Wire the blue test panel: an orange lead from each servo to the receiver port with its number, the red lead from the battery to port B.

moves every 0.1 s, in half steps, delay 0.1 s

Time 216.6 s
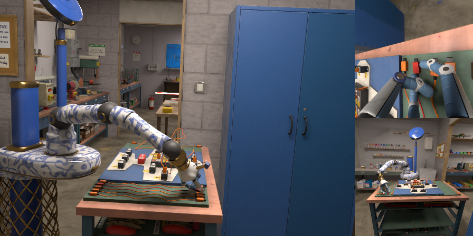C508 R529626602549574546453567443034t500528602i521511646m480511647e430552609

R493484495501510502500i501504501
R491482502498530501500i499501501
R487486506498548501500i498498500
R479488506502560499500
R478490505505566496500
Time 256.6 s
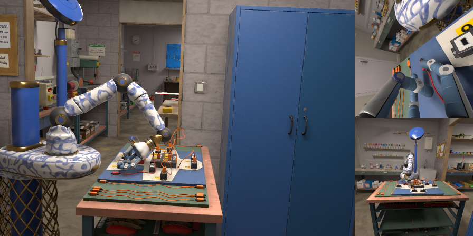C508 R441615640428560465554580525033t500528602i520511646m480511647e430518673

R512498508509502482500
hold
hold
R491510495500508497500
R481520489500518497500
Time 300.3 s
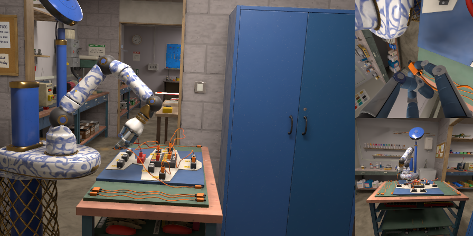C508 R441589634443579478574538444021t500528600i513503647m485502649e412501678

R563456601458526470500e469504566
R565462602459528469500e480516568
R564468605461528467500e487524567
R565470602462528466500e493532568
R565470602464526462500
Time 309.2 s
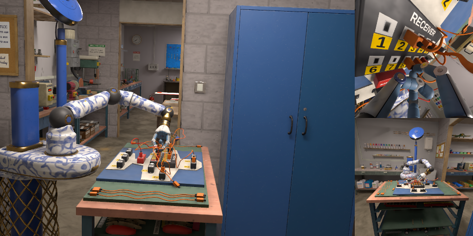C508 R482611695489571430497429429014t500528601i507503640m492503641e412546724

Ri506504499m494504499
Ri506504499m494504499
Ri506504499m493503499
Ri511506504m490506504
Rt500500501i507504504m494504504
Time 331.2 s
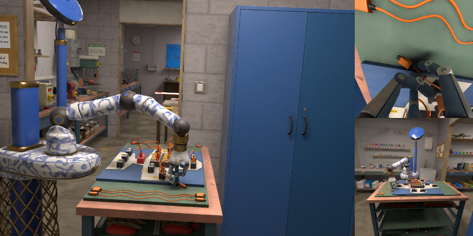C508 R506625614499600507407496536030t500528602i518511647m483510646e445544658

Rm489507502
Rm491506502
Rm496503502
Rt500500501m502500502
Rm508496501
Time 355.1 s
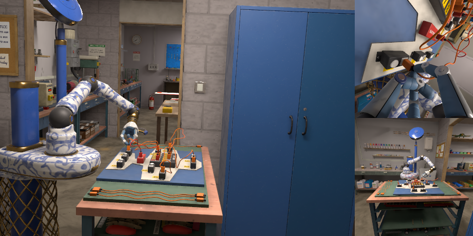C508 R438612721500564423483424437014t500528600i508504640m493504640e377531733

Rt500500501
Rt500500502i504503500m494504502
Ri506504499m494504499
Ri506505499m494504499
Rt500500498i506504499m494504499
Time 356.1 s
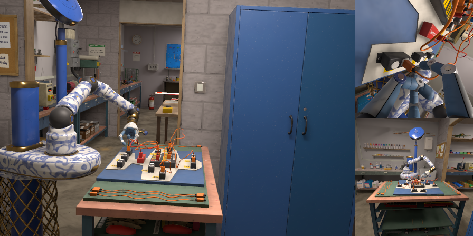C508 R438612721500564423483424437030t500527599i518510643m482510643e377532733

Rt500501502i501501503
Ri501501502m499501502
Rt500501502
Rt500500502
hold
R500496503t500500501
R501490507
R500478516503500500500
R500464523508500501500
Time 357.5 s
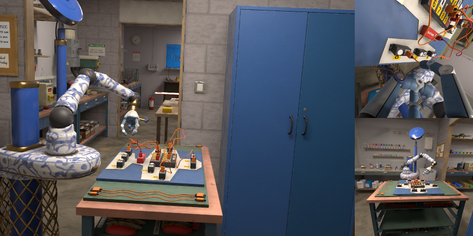C508 R438597732501579439483440422034t500528603i520512646m480512646e376519726

R523442487542510489500
R535460454535514482500
R545476425525518477500
R552490402515524475500
R557498389511526473500
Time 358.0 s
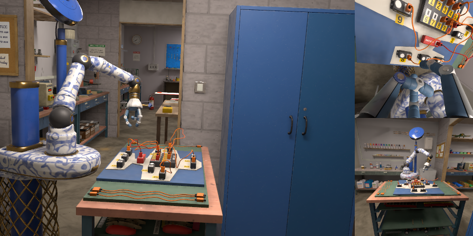C508 R447584723510595470467475409034t500528603i520512646m480512646e373498704

R559500383511526473500
R561500381510528471500
R561502381510528471500
R559502383513526472500
R561502381514526473500
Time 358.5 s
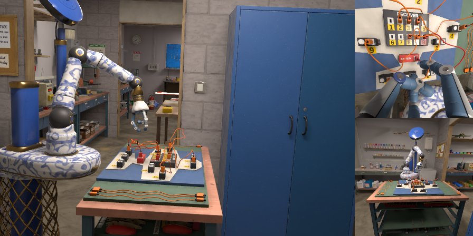C508 R461584696524594476443494418033t500528603i520512646m480512646e374492694

R561502381514528473500
R562502383516526472500
R561502381517526473500
R561502378518526475500
R562502380520526474500
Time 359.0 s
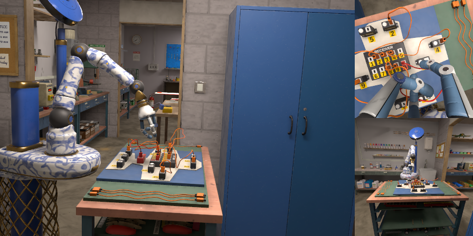C508 R479585662542589483426523437034t500528603i520512646m480512646e383489680

R562504380520524474500
R561504381521524475500
R562506383522524477500
R560510387524522476500
R560514387524522476500
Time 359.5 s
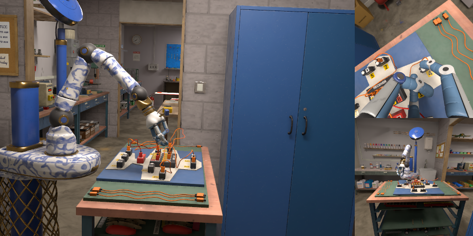C508 R495586631557581488422550462034t500528603i520512646m480512646e398491662

R561516384527522476500
R558526391528520477500
R553538400528518477500
R546554419525516477500
R537570437522514480500
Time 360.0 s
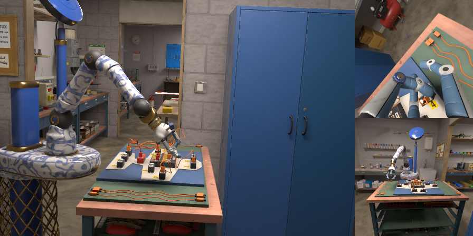C508 R508592605569572493428568487033t500528603i520512646m480512646e408498642

R527580457517512486500
R521584475512508490500
R515576490507504492500
R510562497
R508540501
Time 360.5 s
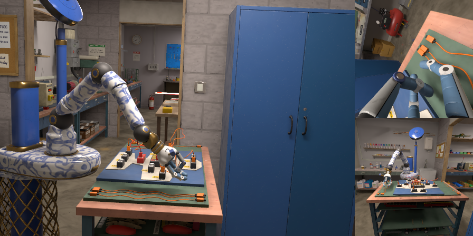C508 R515614595576565496435576503033t500528603i520512646m480512646e421514628

R506524501
hold
R500504500
hold
hold
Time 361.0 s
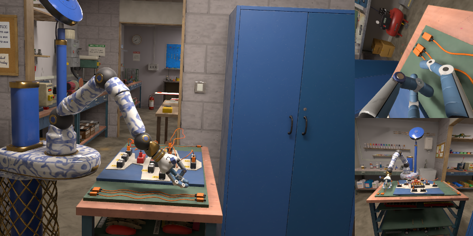C508 R516618595577564496436577503034t500528603i520512646m480512646e423517627

R515506496
R528514493
R536522491
R536524491
R525522496
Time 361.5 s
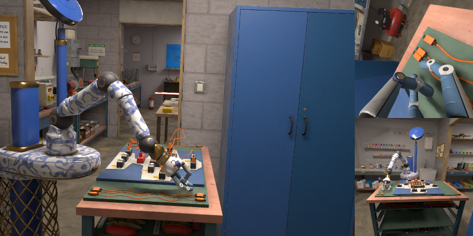C508 R522622594576564496436576503034t500528603i520512646m480512646e426521626

R512520498
R504516499
R502514499
hold
hold
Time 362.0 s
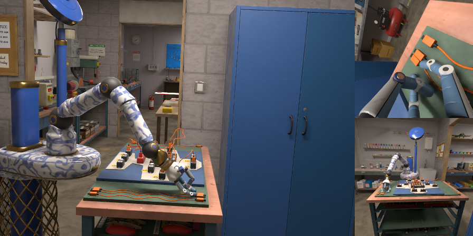C508 R524626593576564496436577503033t500528603i519511646m480512646e429527625

hold
hold
hold
R500502500
R500504500
R500504500
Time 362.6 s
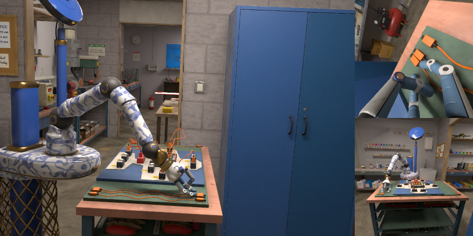C508 R524627593577564496436577503033t500528603i519511646m480512646e429527625

R500506500i501500501
R500506500
R500506500i502501501
R500500500i503503502
Ri503505502m500502501
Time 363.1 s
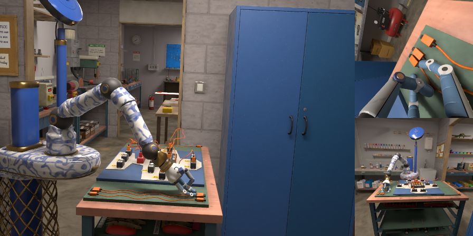C508 R524627593577564496436577503033t500528603i519510647m480511646e430527625

Ri503506502
R500500500i503506501m500500501
Ri503507500m499500500
Rm500499500
R500502503i502506499
R500502510i501505500
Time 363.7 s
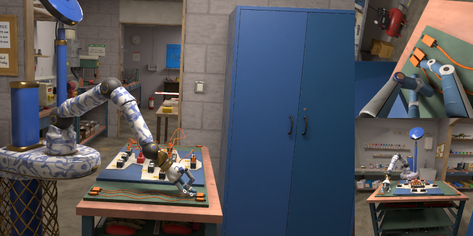C508 R524627593577564496436577503035t500528603i521512646m480511647e429527625

R500502516i500504501
R501502520i498502502
R500502523i495500502
R502502524i492499501
R502502524503500500500i491500500
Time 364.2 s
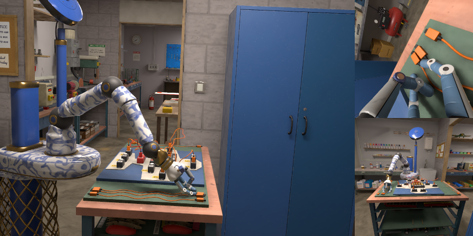C508 R524627597577564496436577503034t500528603i521511648m480511647e430526627

R502500524i492500499
R499498518i497502498
R497492513i502502498
R495486504i505501500
R491480495i506500501
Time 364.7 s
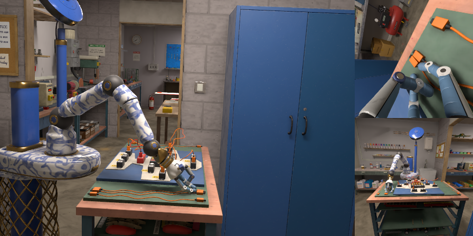C508 R524626602576564496436577504031t500528603i514512646m480511647e430525630

R490474488
R491472482
R495478484i501500500
R498490491
hold
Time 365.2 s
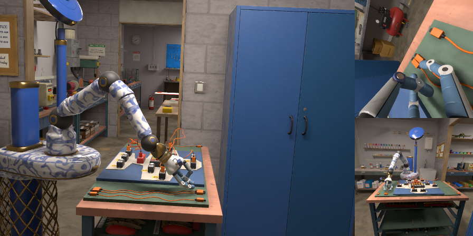C508 R522620599576564496436577504033t500528603i519511647m480511647e427520628

hold
hold
R514510501
R528520506498500501500
R529526505
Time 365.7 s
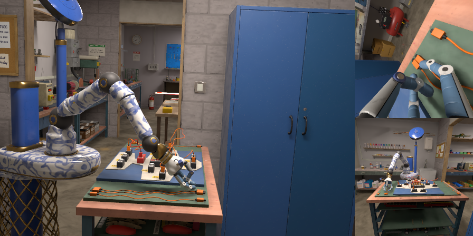C508 R524622599576564496436576504033t500528603i519511647m480511647e427521628

R524524504
R515518503
R510516502i502505501
R506512501i503511503
R502510499i506517505
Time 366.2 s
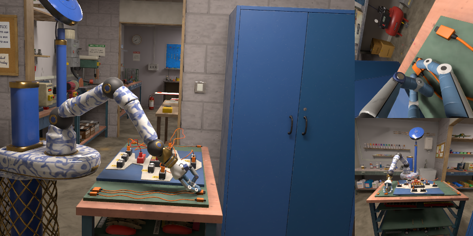C508 R529626600576564496436576503030t500528603i518504644m480511647e431527628

Ri508519505
hold
R500510500i509519505
R499502498
R496494501503502503500i509519504
R481494508i509519504
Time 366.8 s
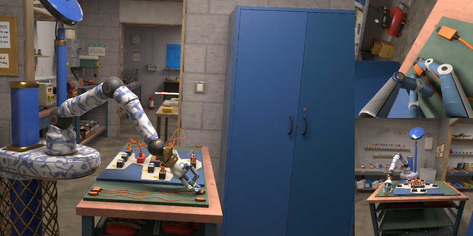C508 R529625600576564496436576503032t500528603i519508646m480511647e431527628

R469498515i508519503
R473508514i504516503
R488518507i499513502
R497516497i494495499
R500518490i490487496
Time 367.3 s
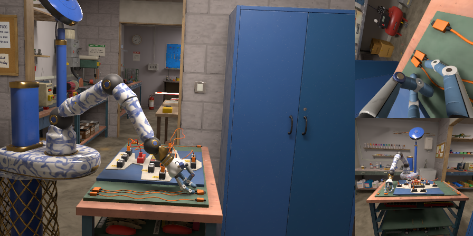C508 R524625602576565495435576504038t500528603i523519649m480511647e430524631

R502514483i490483495
R502506480i492484494
R501500482i500497499
R501498489i504506502
R504498505
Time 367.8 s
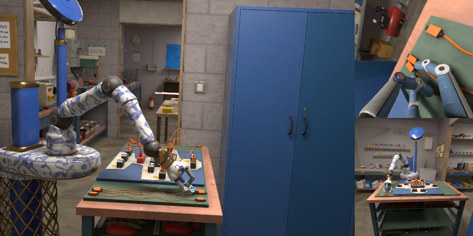C508 R525627598575565496435576504028t500528603i515503643m480511647e430526628

R507498515i504506503
R513498513i503504502
R519500505i503505502
R520504499i502504501
R513504497i503504501
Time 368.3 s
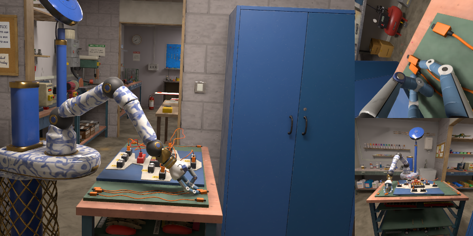C508 R528627600576565496435576504033t500528603i519511647m480511647e431527628

R506504498i503504501
R503504500i504505501
Ri505505501
Ri506505502
Ri507505503
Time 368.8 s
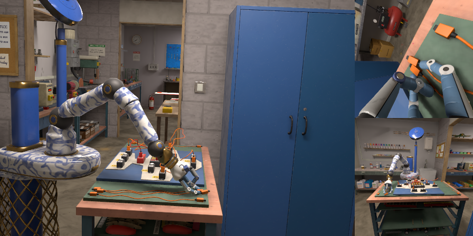C508 R529627600576565495435576504033t500528603i520512646m480511647e431528628

hold
R502506499i505504503
Ri503503503
Ri501503503
R500506500i500504503
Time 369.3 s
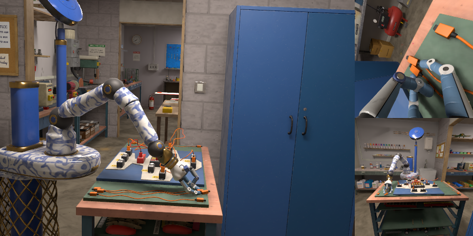C508 R529627600576565495435576504034t500528603i521511647m480511647e432528628

Ri500505502
Ri500507501m500501499
Ri501509500m500502499
Ri501510499
R501508502i501511498m500501500
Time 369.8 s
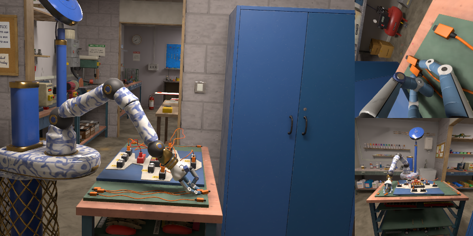C508 R529627599576565495435576504033t500528603i520510647m480511646e432528628

R500510500i501512499m500501501
Ri500512500m499501502
Ri500513503m498502503
R497508500501500502500i496511502m498503503
Ri493509502m497505503
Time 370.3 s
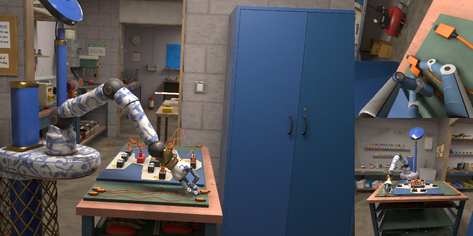C508 R529627600576565496435576504033t500528603i520511645m481510647e432528628

Ri493509502m497506502
hold
hold
hold
hold
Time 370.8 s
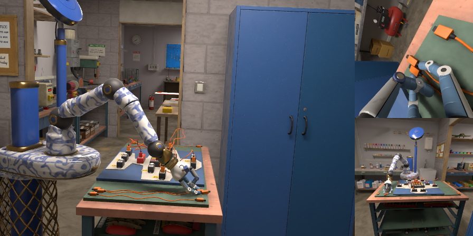C508 R529627599576565495435576504031t500528603i516511646m479510648e432528628

hold
R502508506503482503500
R503508507503464503500
R501510502501464502500
R501512504501474502500
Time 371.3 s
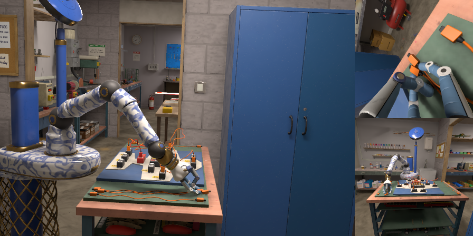C508 R529627600575566507434575494031t500528603i514512646m479511648e430530622

R499512506501484502500
hold
hold
Ri495493501m509496499
Ri496492501
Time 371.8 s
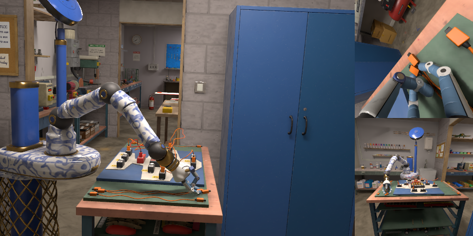C508 R529627600574566514435575488030t500528603i513512646m479510648e430532620

R501510504501500502500
Ri496499500m506502500
Rm503504501
Ri495500500
Ri495499500
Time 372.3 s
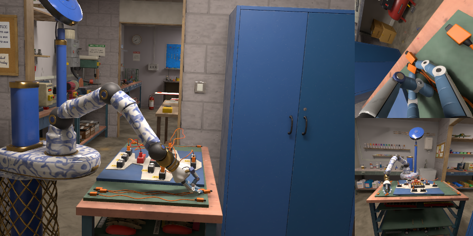C508 R529628600573566514435575488025t500528603i514505648m483506649e430532620

hold
Ri495499500m503503500
Rm502503500
hold
Ri495500500
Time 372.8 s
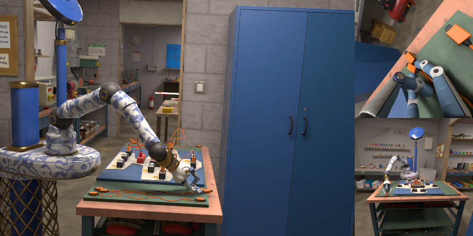C508 R529628600573566514435575488024t500528603i513503650m483506649e430532620

Ri491498495m511498497
Ri489500495m515497495
Ri490500495
Ri489501496m514499495
Rm513500496
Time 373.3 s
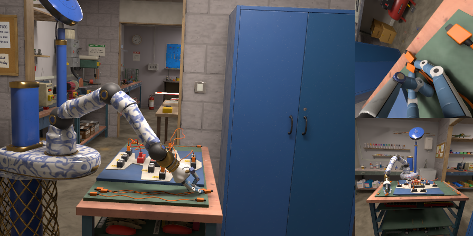C508 R529628601573566514435575488023t500528603i513502649m484504649e430532620

hold
hold
hold
hold
hold
hold
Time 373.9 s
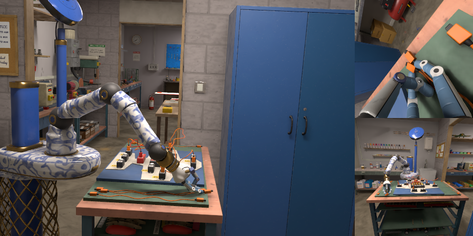C508 R529628601573566514435575488023t500528603i513502649m484504649e430532620

Ri489499495m515496493
Ri488499495m516495493
hold
Rm515497493
hold
Ri487501495m515498494
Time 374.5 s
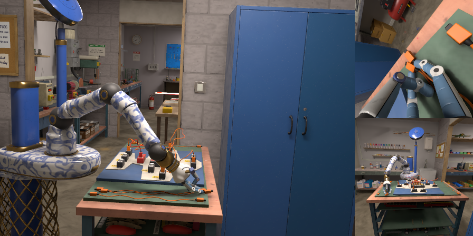C508 R529629601573567514435575488022t500528603i514501649m485503648e430533620

Rt500500499
hold
hold
Ri507504500m494504500
Rm494504499
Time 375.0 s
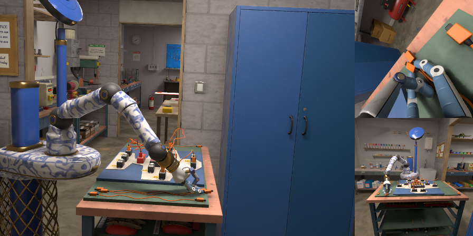C508 R529629601573567514435575488023t500528602i514501649m485503648e430533620

Rm493504499
Rt500500501i507504501m493504499
Ri506504502m491505501
Ri507506503m491506503
Ri506507503m495505503
